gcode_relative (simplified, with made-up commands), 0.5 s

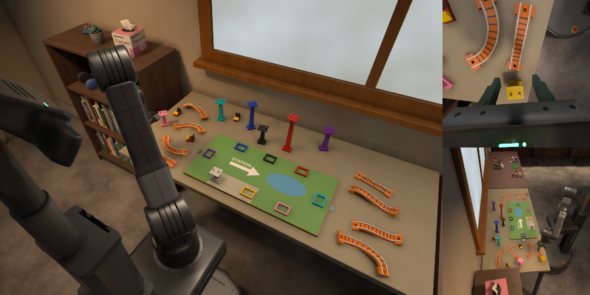R 368 404 899, 0 0 -100, -97 -24 0, 60. Base. Camera -216 -359 1706, 61 39 -70, 52 -86 -2

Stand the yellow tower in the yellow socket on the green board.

G91 G1 X-4.6 Y52.7 Z-14.4 A0.3 B0.1 C1.9 S59.8
